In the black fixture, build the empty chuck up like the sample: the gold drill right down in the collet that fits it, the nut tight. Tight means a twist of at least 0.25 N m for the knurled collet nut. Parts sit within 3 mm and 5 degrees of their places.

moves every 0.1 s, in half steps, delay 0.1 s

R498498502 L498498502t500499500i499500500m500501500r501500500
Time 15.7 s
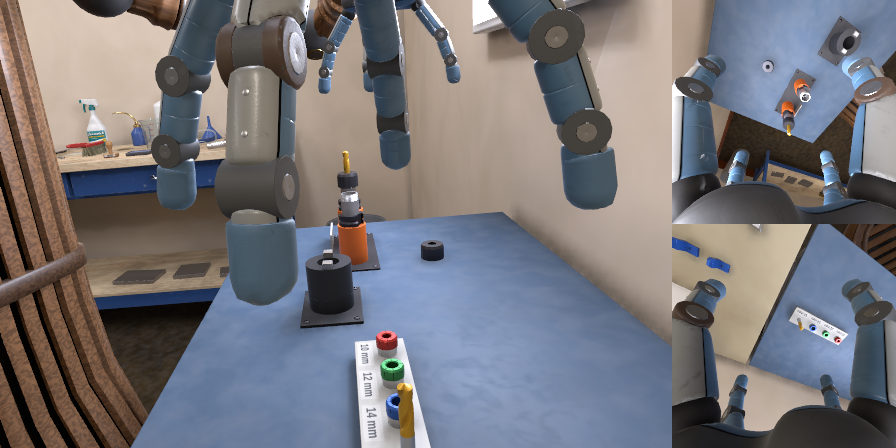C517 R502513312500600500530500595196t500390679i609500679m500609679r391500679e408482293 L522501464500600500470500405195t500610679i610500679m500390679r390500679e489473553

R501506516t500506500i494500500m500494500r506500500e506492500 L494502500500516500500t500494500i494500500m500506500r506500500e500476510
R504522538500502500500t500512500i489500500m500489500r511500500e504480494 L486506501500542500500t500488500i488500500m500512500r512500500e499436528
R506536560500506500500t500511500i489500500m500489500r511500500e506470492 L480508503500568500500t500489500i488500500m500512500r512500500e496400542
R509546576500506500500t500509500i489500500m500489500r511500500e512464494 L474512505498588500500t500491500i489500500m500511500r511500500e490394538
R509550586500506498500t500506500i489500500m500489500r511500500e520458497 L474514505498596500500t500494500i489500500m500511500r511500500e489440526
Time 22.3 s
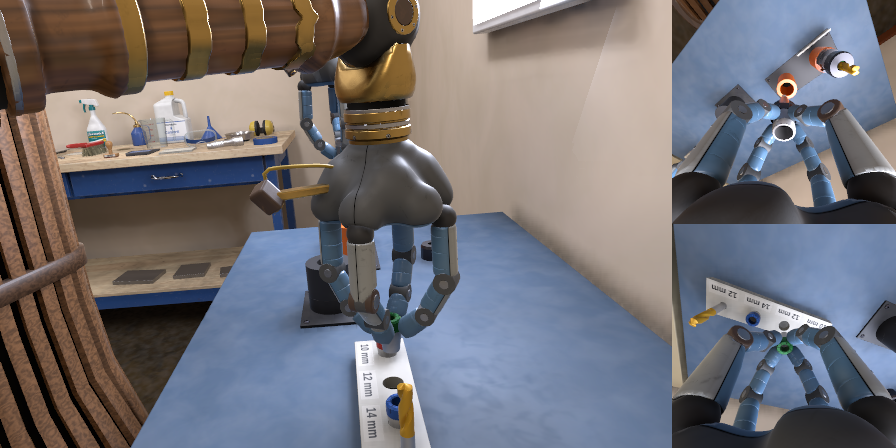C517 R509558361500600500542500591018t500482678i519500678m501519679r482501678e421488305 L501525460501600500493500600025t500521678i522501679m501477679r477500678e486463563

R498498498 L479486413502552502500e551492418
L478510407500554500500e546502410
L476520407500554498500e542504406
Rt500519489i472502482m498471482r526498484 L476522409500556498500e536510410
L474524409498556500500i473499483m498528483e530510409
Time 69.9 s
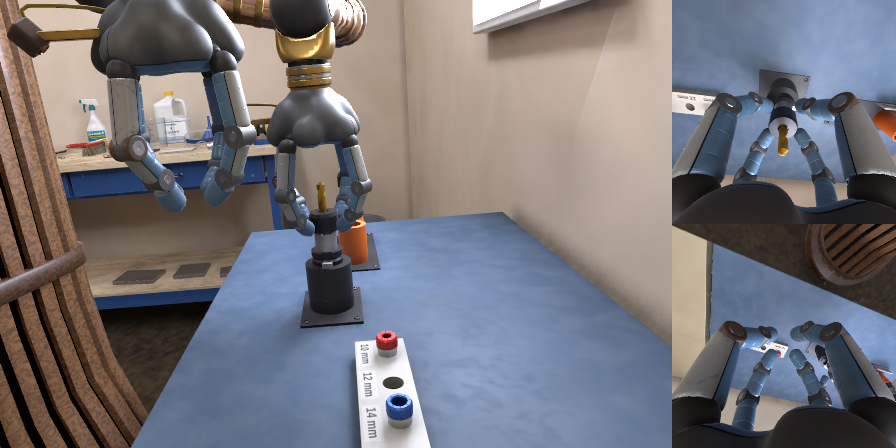C517 R464522366500600500542500591032t500474679i526500679m500526679r474500678e400465285 L492547419500600500410500544051t500535679i535500678m500465679r464500679e500472523

L498498502500404500500e492532500
L498498502500404500500
L500498502500402498500e490534498
L498500502500404498500
L498498502500410500500e488534496
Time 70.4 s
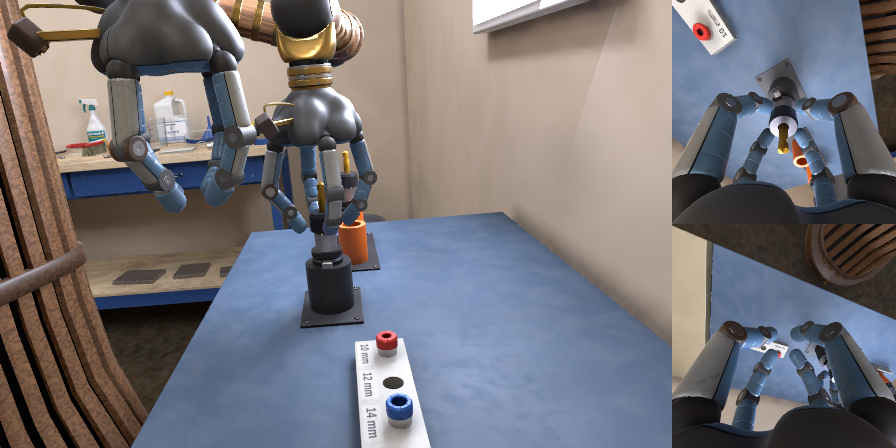C517 R464522366500600500542500591032t500474679i526500679m500526679r474500678e400465285 L492547419500600500411500455051t500535679i535500678m500465679r464500679e497482523

L498500502500426500500
L498500502500460500500
L498498502500488498500
hold
hold
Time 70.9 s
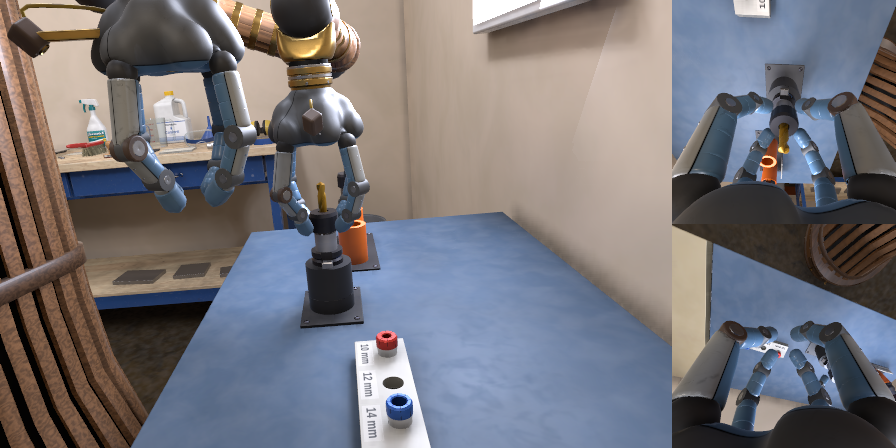C517 R464522366500600500542500591032t500474679i526500679m500526679r474500678e400465285 L492547420501600500432500427051t500535679i535500678m500465679r464500679e496486523

L498500500t500496500i497500500m500503500r504500500
Lt500494500i496500500m500504500r506500500
Lm500505501
Lt500494499i496500500m500505500r506500499
Lt500494500i496500501m500505500r506500500
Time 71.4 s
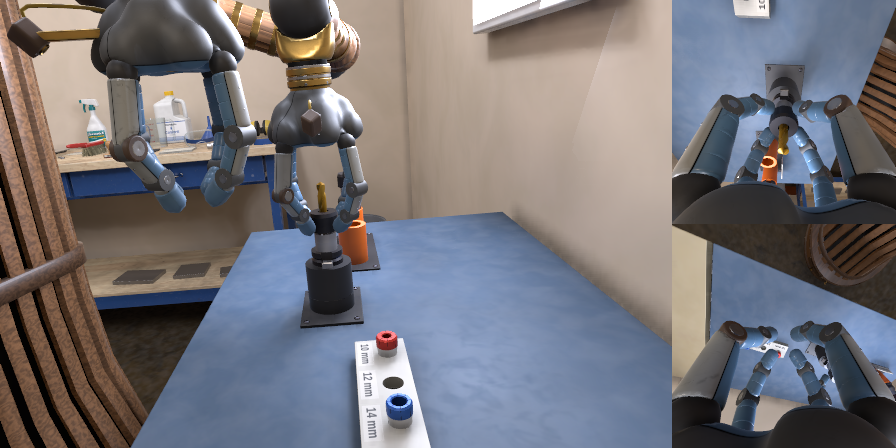C517 R464522366500600500542500591032t500474679i526500679m500526679r474500678e400465285 L492547419501600500431501427041t500530679i531500679m500469679r470500679e496486523

Lt500499500i496500501m500506500r505500500
Lt500498499i498500499m500503499r502500499
Lt500490495i487500493m500515493r513500493
Lt500482490i477499486m500524486r523500486
Lt500479488i472499484m500529483r528500483
L498498502500510500500m500528484
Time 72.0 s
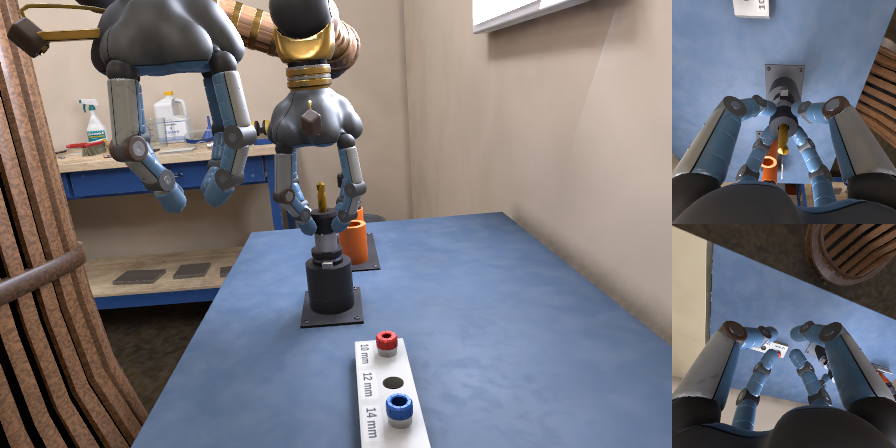C517 R464522366500600500542500591032t500474679i526500679m500526679r474500678e400465285 L492547419501600500431501427035t500528679i528500678m500472679r473500678e496486523

L498496502500544500500r527500485e508480502
L498496504500576500500t500481490i474501485
L498496504500592500500m501528484e514460501
L498496502500596502500
L498498502500598502500e512464498
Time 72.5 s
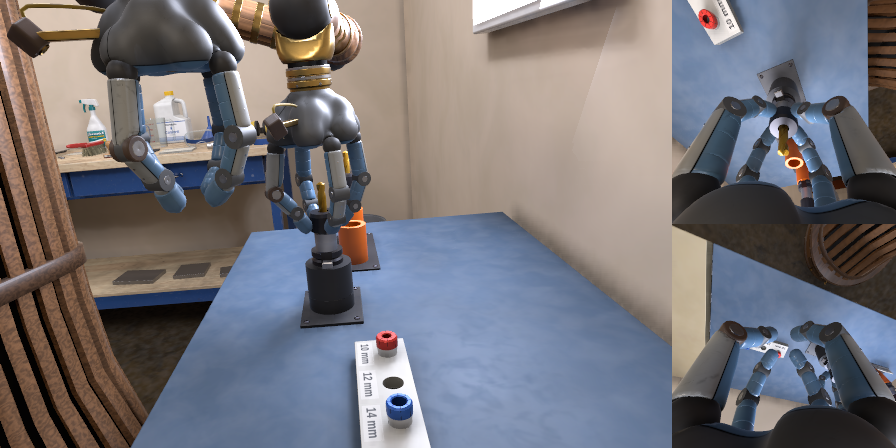C517 R464522366500600500542500591032t500474679i526500679m500526679r474500678e400465285 L492547419501600500403501477035t500527678i528500678m499472679r473501678e498478523

L498496502500598500500
L498496502500598500500e510466498
L498498502500598500500e510464498
L496498502500598500500
L496498502500598502500e508470496
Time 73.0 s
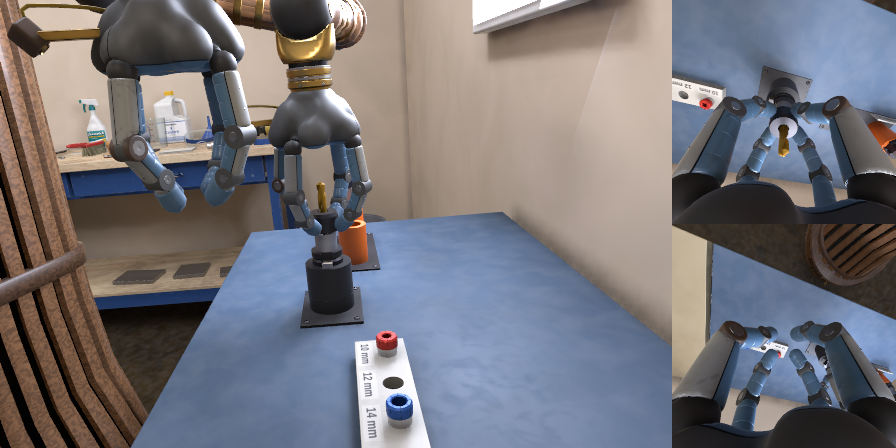C517 R464522366500600500542500591032t500474679i526500679m500526679r474500678e400465285 L492547419501600500424501565035t500527678i528500678m499472679r473501678e501468523

L498498504500598502500
L496498504500596500500i475503486m502528484e506472496
L496498504500594500500
L496498504500594500500
L496498504500594500500e504476492
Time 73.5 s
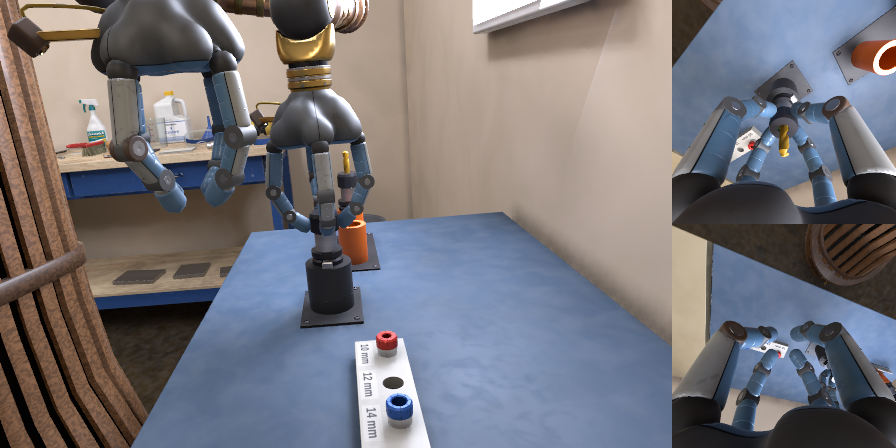C517 R464522366500600500542500591032t500474679i526500679m500526679r474500678e400465285 L492548419500600500505500600035t500527678i528500678m499472679r473501678e503461522

L496498504502594500500
L496498504502594500500e506472488
L496498504500594500500
L498498504500594500500
L498498504502592500500r527498484e504478488
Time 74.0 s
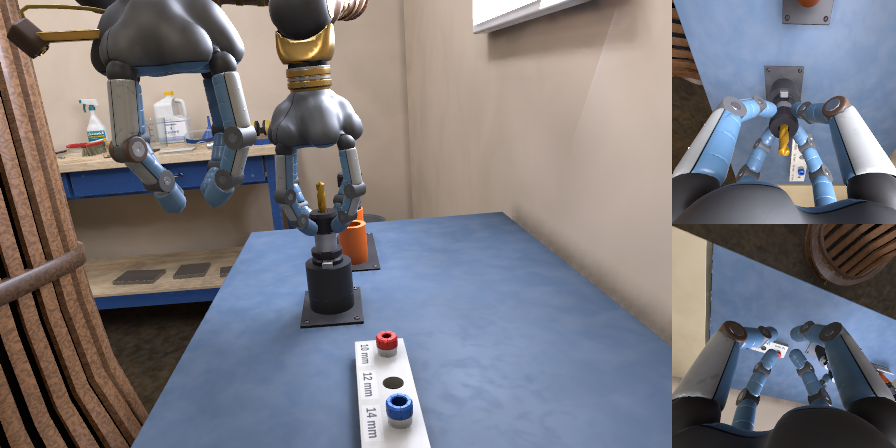C517 R464522366500600500542500591032t500474679i526500679m500526679r474500678e400465285 L492548419501600499581500558035t500527678i528500678m499473678r473501678e504454521

L496498504502592500500
L498498504502594500500
L498498504500594500500e502482496
L498498504500594500500
L498498504502594500500
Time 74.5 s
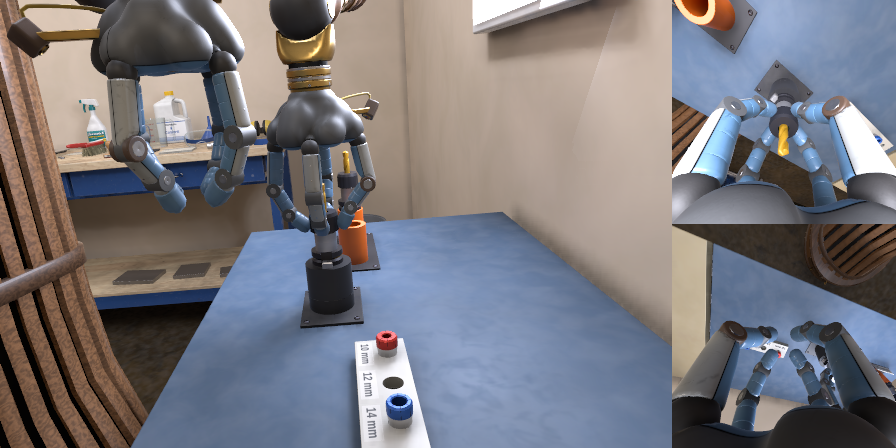C517 R464522366500600500542500591032t500474679i526500679m500526679r474500678e400465285 L492548419500600499596500474035t500527678i528500678m500473678r473500678e504449519

L498498504502594500500e502486490
L498498504500594500500
L498498504500592500500e502482494
L498498504500588500500
L498498504500574500500
